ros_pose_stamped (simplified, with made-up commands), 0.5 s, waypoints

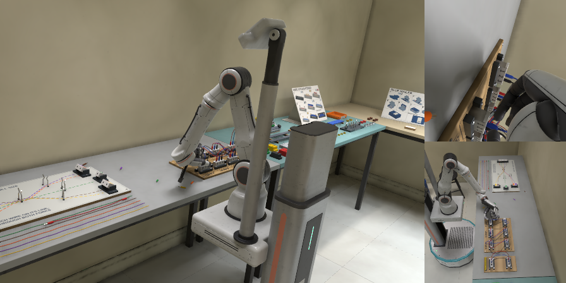R 468 -197 61, -18 -91 -36, 98 -19 0, 7, tips 24 46 155, 25 87 157, 9 62 105, -14 58 92, -31 57 82. Base. Camera -766 1263 785, 61 -73 -31, -74 -66 12
pose: {position: {x: 0.4676, y: -0.1970, z: 0.0610}, orientation: {x: 0.636, y: 0.525, z: -0.437, w: 0.358}}
gripper: {position: 0.0068}
thumb: {thumb_x: 0.0239, thumb_y: 0.0463, thumb_z: 0.1549}
index: {index_x: 0.0249, index_y: 0.0870, index_z: 0.1568}
middle: {middle_x: 0.0093, middle_y: 0.0617, middle_z: 0.1048}
ring: {ring_x: -0.0141, ring_y: 0.0577, ring_z: 0.0915}
little: {little_x: -0.0308, little_y: 0.0568, little_z: 0.0823}
base: {forward: 0.0000, left: 0.0000, turn_left: 0.000}

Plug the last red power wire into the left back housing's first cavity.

pose: {position: {x: 0.4737, y: -0.1360, z: 0.0939}, orientation: {x: 0.646, y: 0.536, z: -0.420, w: 0.344}}
gripper: {position: 0.0069}
thumb: {thumb_x: 0.0235, thumb_y: 0.0472, thumb_z: 0.1549}
index: {index_x: 0.0256, index_y: 0.0866, index_z: 0.1566}
middle: {middle_x: 0.0093, middle_y: 0.0619, middle_z: 0.1047}
ring: {ring_x: -0.0141, ring_y: 0.0575, ring_z: 0.0929}
little: {little_x: -0.0301, little_y: 0.0556, little_z: 0.0839}
base: {forward: 0.0000, left: 0.0001, turn_left: 0.000}
